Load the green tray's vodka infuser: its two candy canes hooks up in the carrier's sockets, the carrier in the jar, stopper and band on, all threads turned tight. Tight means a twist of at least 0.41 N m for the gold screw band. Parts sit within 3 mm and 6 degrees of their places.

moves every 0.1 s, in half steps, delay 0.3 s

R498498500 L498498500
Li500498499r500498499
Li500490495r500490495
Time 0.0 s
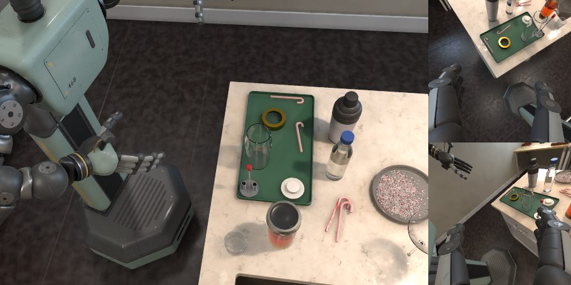C559 R439710378560544567564523427126t500425645i523574647m500574647r477574647e340724311 L488717494537583458430495429126t500576645i523426647m500426647r477426647e423681583

Li500486493r500486493
Li500480489r500480489
Li500485491r500485491
Li500487491r500487491
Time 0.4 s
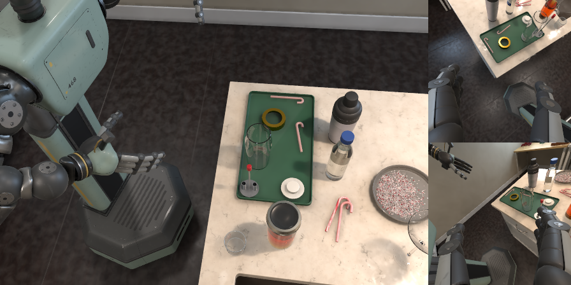C559 R439710378560544567564524427126t500425645i523574647m500574647r477574647e340724311 L488717494537583458430495429126t500576645i523421644m500426647r477421644e423681582

Li500492493r500492493
Li500494495r500494495
hold
L501502498t500496500m500504500
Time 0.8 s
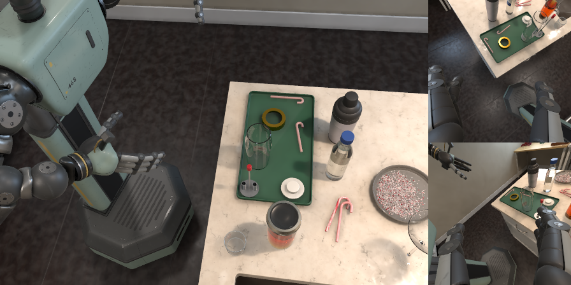C559 R439710378560544567564523427126t500425645i523574647m500574647r477574647e340724311 L488716494537583458430495429126t500576645i523400632m500426647r477400632e423681582

L508508492501500498500t500493500m500508500e512494497
L523520478501500496500t500490500m500510500e531494490
L544536460503502495500t500489500m500510500e565500481
R498500500 L559546448503502495500t500491500m500510500e605534467
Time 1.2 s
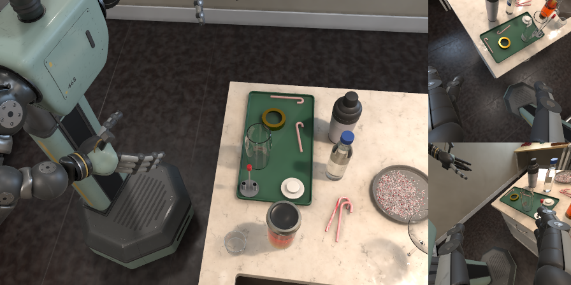C559 R439710378560544567564523427126t500425645i523574647m500574647r477574647e340724311 L489717493537583458430495429126t500573645i523397629m500429647r477397629e424681582

L568552442503500495500t500492500m500510500
L570552443502500493500t500494500m500511500e618588445
L568554442502502493500t500494499m500511500e596568441
L565550440504502493500t500494499m500511497e578542443
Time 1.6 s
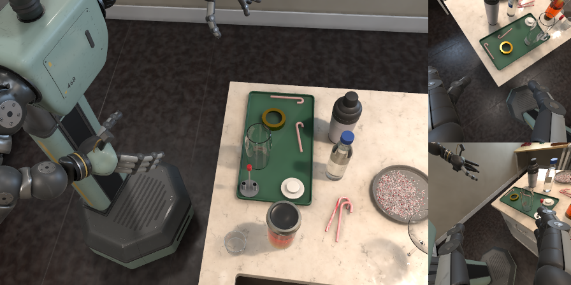C559 R439710378560544567564523427126t500425645i523574647m500574647r477574647e340724311 L502727483539583460429499429099t500561646i523397629m500443647r477397629e445689575

L565550440504500493500t500493499m500506498e568526444
L567550440502500493500t500492500m500504498e558516444
L568552442502500493500t500491499m500503498e550508446
L568552444502500493500t500492497m500502500e546510447
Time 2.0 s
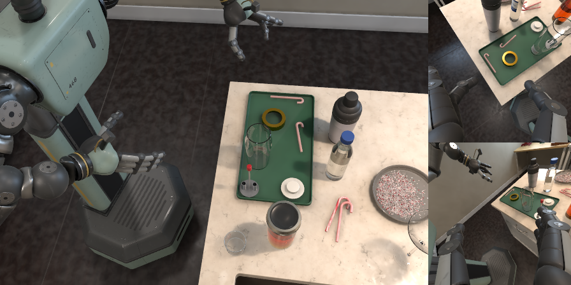C559 R439710378560544567564523427126t500425645i523574647m500574647r477574647e340724311 L517740470542582461428503430079t500554645i523397629m500456645r477397629e463699563

L570552443504502493500t500493500i500502501m500516496r500502501e547524441
L568550442t500502501i500501500m500500499r500501500e544530437
L568552442503500495500t500501501i500499499r500499499
L562546449502500493500t500497499i500498499m500497500r500498499
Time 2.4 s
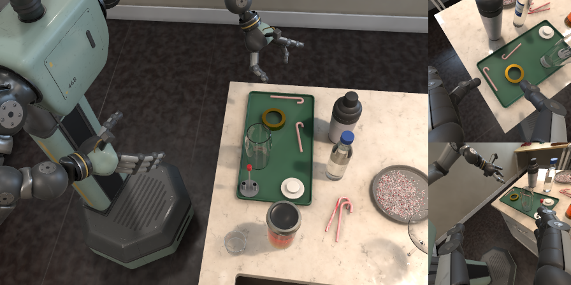C559 R439711378560544567564524427126t500425645i523574647m500574647r477574647e340724311 L532752457544582463428508431065t500545644i523398630m500462643r477398630e474703551

L549536459502500493500t500484498i500502502m500518496r500502502
L544532462503500495500t500499498i500501501m500498500r500501501e526484456
L546536460503502495500t500498500m500501500e530450455
L547542459t500505498i500496496m500489502r500496496e530450445
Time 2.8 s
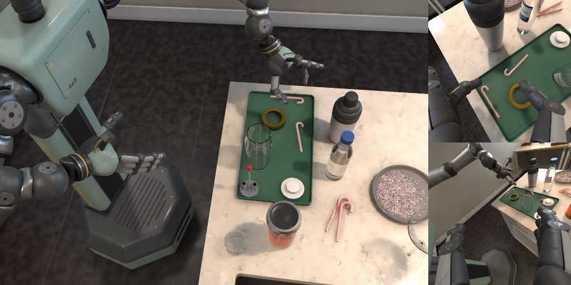C559 R439711378560544567564524427126t500425645i523574647m500574647r477574647e340724311 L544762446546581464428511432064t500544644i523397628m500462642r477397628e480708540

L543556465503500495500t500503498i500497497r500497497e526464446
L531552476503500495500i500497497r500497497e518482456
L516534490501500496500e510492473
L504516499
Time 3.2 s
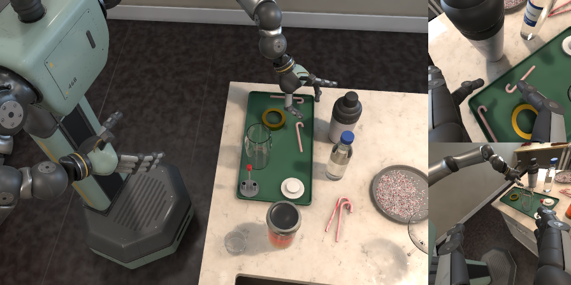C559 R439710378560544567564523427126t500425645i523574647m500574647r477574647e340724311 L556773436548581466428515433062t500541642i523400631m500462643r477400631e487700527

hold
hold
hold
hold
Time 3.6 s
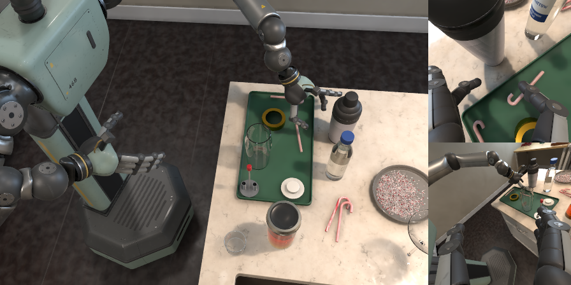C559 R439710378560544567564523427126t500425645i523574647m500574647r477574647e340724311 L558778435550580467428517433065t500543641i523400631m500460643r477400631e488699524

hold
hold
L495496503
hold
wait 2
